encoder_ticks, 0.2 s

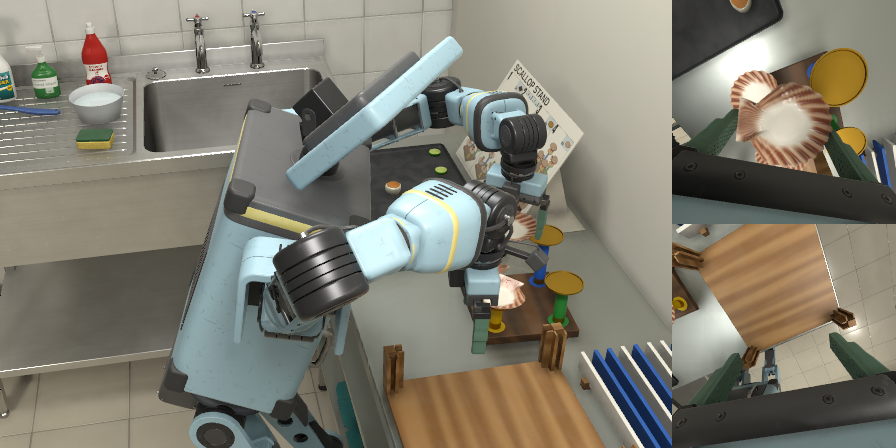R joints 12 134 32 124 136 -80 46, 333 -274 1190, 0 0 -100, 0 -100 0, 110. L joints 117 35 -80 104 99 -102 -45, 458 147 1090, -1 0 -100, 90 -43 -1, 105. Torso joints 458. Base. Camera 154 -1362 2092, -3 83 -55, 100 2 -1
2185,3577,2406,3463,3600,1143,2569,110,3374,2448,1134,3235,3176,889,1534,105,458,0,0,2048

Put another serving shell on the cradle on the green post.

2184,3576,2406,3463,3599,1144,2569,110,3369,2344,1129,3137,3148,896,1446,98,458,0,0,2048
